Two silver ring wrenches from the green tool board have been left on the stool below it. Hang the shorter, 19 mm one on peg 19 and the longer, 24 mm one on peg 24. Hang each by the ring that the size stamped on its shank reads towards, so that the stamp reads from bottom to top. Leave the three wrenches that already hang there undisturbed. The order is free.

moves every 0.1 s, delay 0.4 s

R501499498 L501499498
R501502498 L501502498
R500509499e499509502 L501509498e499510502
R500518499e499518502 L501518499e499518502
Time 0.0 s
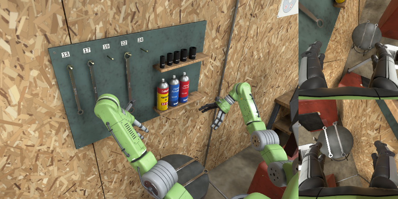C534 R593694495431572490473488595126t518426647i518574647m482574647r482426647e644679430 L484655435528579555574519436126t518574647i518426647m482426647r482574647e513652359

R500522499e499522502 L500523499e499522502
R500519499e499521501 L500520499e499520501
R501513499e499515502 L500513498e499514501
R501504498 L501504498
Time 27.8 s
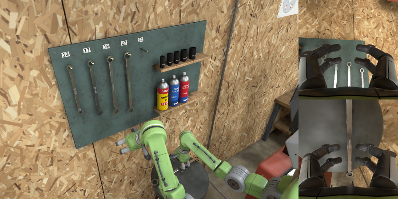C534 R549764465492599508447489584033t518475631i518524630m482524630r482476630e610715404 L480666417455571555421498439033t519524631i518475630m482476630r482524630e534687350

R501516500
R501510500
R501508500
R501507500
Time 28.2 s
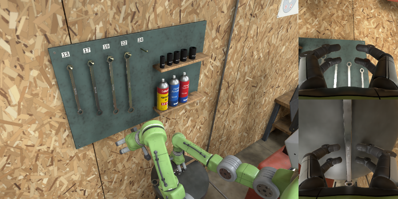C534 R547776467500600499447501585033t518475631i518524630m482524630r482476630e602706412 L480666417455571555421498439033t519524631i518475630m482476630r482524630e535687350

R502506499
R502506499m500501501r500499501
hold
Ri500501501r500499502
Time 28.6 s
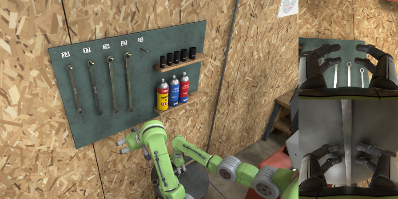C534 R546779467500600500447500585032t518476630i518524630m482524630r482476630e601707413 L480666416455571555421498439033t519524631i518475630m482476630r482524630e535687350

Rt500503501i500498501m500498501r500501502
Rt500505501i500496501m500496501r500504501
hold
Rt500503501i500495501m500496501r500504501
Rt500502501i500495501m500496501r500504501
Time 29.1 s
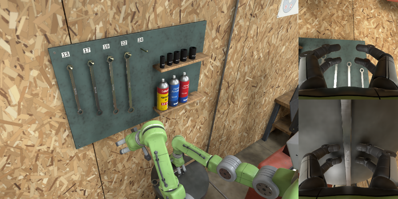C534 R546779467499600500447499585032t518475630i518524630m482524630r482476629e601707413 L480666416455571555421498439033t519524631i518475630m482476630r482524630e534687350

Rm500496501r500504501
Rt500502501i500495501m500496501r500504501
Rt500503501i500495501m500495501r500499501
Rt500503500i500495500m500495500
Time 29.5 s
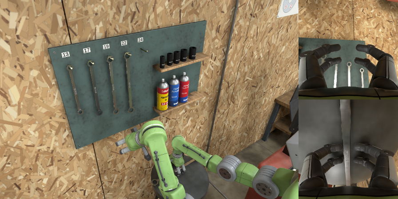C534 R546779467499600500447499585023t518480630i518520630m482520630r482479630e601707413 L480666416455571555421498439033t519524631i518475630m482476630r482524630e534687350

Rt500498500i500498500m500495500
Rt500506497i500490494m500490495r500512495
Rt500514492i500480486m500481487r500523487
R503505497t500520488i500473479m500474480r500530480
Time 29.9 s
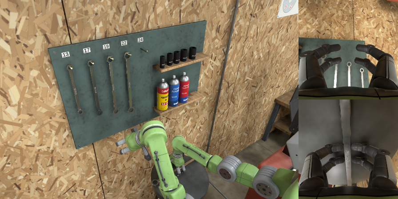C534 R546779467499600501447499585015t518483630i518514631m482515630r482483630e601707413 L480666416455571555421498439033t519524631i518475630m482476630r482524630e534687350

R503502497
R503498498
R503494498r500528480
R502490498i500472478m500473479
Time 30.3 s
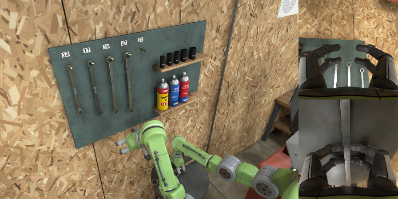C534 R546780467499600501447499585012t518483629i518512629m482512629r482483629e601707413 L480666416455571555421498439033t519524631i518475630m482476630r482524630e534687350

R501484499500500500500
R501481499
R501481499
R501483499
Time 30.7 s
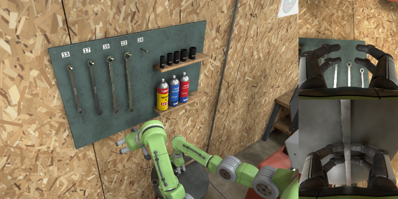C534 R547779467500600500447500585012t518484630i518512630m482512630r482484630e602707412 L480666417455571555421498439033t519524631i518475630m482476630r482524630e534687350

R501486500
R501491500
R501494499
hold
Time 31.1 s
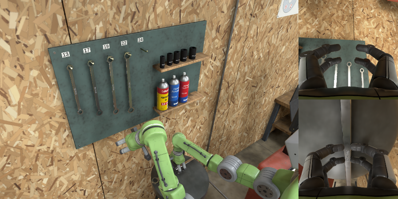C534 R547773467500600500447500585012t518484630i518512630m482512630r482484630e602706412 L480666416455571555421498439033t519524631i518475630m482476630r482524630e535687350

hold
hold
R501495499
R501489499
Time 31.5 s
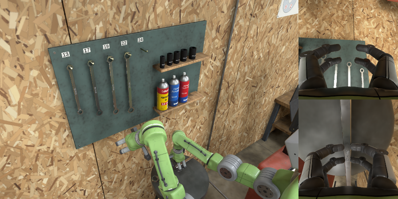C534 R547770467500600500447500585012t518484630i518512630m482512630r482484630e602705412 L480666417455571555421498439033t519524631i518475630m482476630r482524630e535687350

R501480499
R500471499501499501500e500494500
R498461498503496502500e500496497
R497454496506494503500
R495452495509490504500
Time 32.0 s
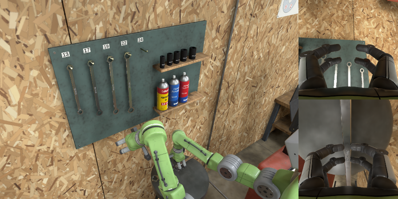C534 R547768467500600500447500585012t518484630i518512630m482512630r482484630e602704412 L480666417455571555421498439033t519524631i518475630m482476630r482524630e535687350

R494455495511487505500
R494460495512486506500
R494465495513486505500
R493468495514486504500
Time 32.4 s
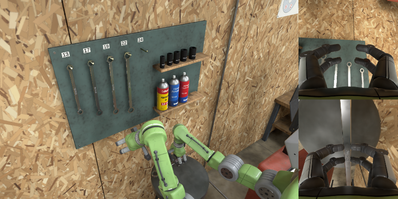C534 R545754467497600505443495582012t518484630i518512630m482512630r482484630e602703410 L480666417455571555421498439033t519524631i518475630m482476630r482524630e535687350

R493468495514487504500
R493468495514487503500
R492469495515487503500
R491469495515487502500
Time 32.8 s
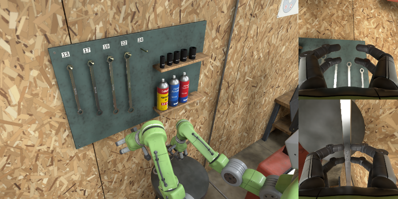C534 R542737465487597520430477567012t518484630i518512630m482512630r482484630e604705405 L480666416455571555421498439033t519524631i518475630m482476630r482524630e534687350

R491469495515488502500 L502499499
R490469496516488501500
R490470495516488501500
R490470495516489500500
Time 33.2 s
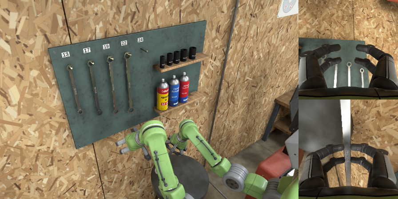C534 R539724464477590537420461546012t518484630i518512630m482512630r482484630e605708400 L480666417455571555421498439033t519524631i518475630m482476630r482524630e534687350

R490470495517490500500
R489471496518490500500
R489471496517490499500
R489470497517491499500
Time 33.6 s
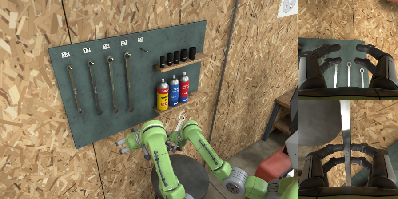C534 R534712463468580551415452521012t518484630i518512630m482512630r482484630e603710396 L480666416455571555421498439033t519524631i518475630m482476630r482524630e535687350

R488470497518492499500
R488472497519492498500
R488471497519492498500
R488471498519493497500
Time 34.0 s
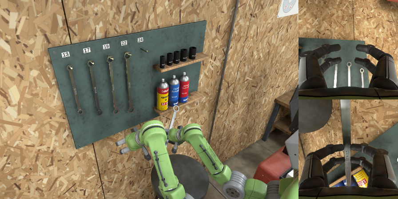C534 R528700462460566564413451496012t518484630i518512630m482512630r482484630e602711393 L480666416455571555421498439033t519524631i518475630m482476630r482524630e535687350

R488471499519494497500
R488472500519495497500
R488472500519495497500
R487471500519496497500
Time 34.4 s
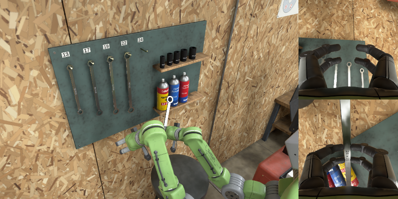C534 R523688462454549574413458474012t518484630i518512630m482512630r482484630e599712390 L480666416455571555421498439033t519524631i518475630m482476630r482524630e535687350

R487470501519496497500
R486468503519497496500
R486465505519498496500
R484462508517498497500
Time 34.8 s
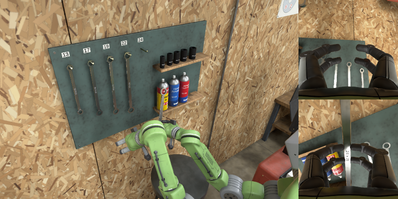C534 R516676462450531581414472458012t518484630i518512630m482512630r482484630e597712388 L480666416455571555421498439033t519524631i518475630m482476630r482524630e535687350

R484460511514499498500
R487463512509500499500
R491470511504500499500
R496479508
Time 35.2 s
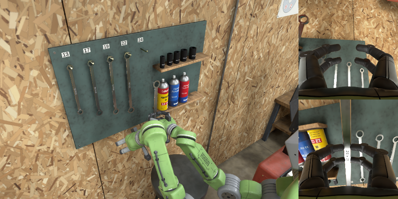C534 R510663464448511585415490449012t518484630i518512630m482512630r482484630e593710388 L480666416455571555421498439033t519524631i518475630m482476630r482524630e535687350

R499486505
R501493502
hold
hold
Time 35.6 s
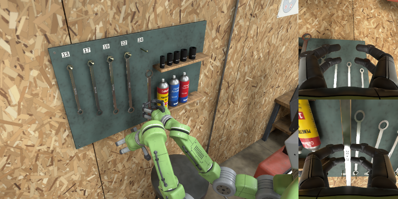C534 R503649469448501585415500448012t518484630i518512630m482512630r482484630e588701392 L480666416455571555421498439033t519524631i518475630m482476630r482524630e535687350

hold
hold
hold
hold
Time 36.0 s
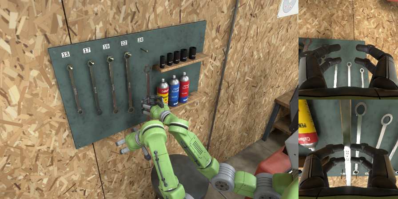C534 R502645470447501585415500447012t518484630i518512630m482512630r482484630e586698393 L480666416455571555421498439033t519524631i518475630m482476630r482524630e535687350

hold
R504496501
R505493503
R507488507
R509484512
R511478518
R510475522
R506477526
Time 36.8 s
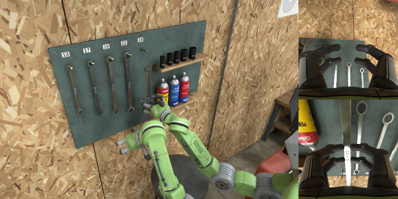C534 R503644471447501585415500447012t518484630i518512630m482512630r482484630e586697394 L480666416455571555421498439033t519524631i518475630m482476630r482524630e535687350

R500482527
R496489524e496483517 Le499499501
R493495520
R492499516t500518486i500472477m500474480r500528479
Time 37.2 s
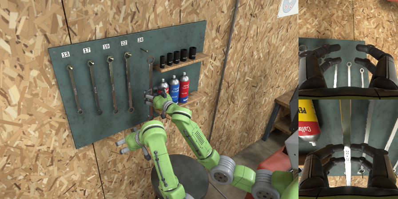C534 R506635481447501585415500447012t518484630i518512630m482512630r482484630e586689400 L480666416455571555421498439033t519524631i518475630m482476630r482524630e535687350

R493499513
R494501512
R494501512
R494501512
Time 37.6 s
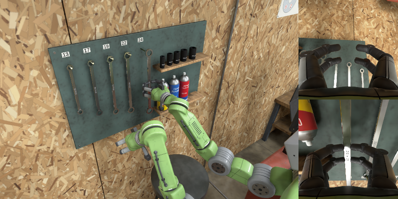C534 R503632489447501585415500447012t518484630i518512630m482512630r482484630e585684405 L480666417455571555421498439033t519524631i518475630m482476630r482524630e535687350

R495501511
R496502508
R498504506
R500504503
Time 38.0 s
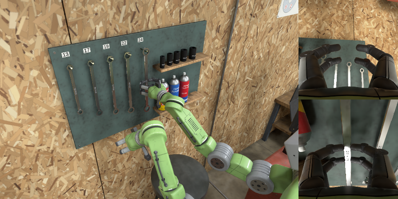C534 R499633496447501585415500447012t518484630i518512630m482512630r482484630e584679408 L480666416455571555421498439033t519524631i518475630m482476630r482524630e535687350

R502504501
R502502499
hold
hold
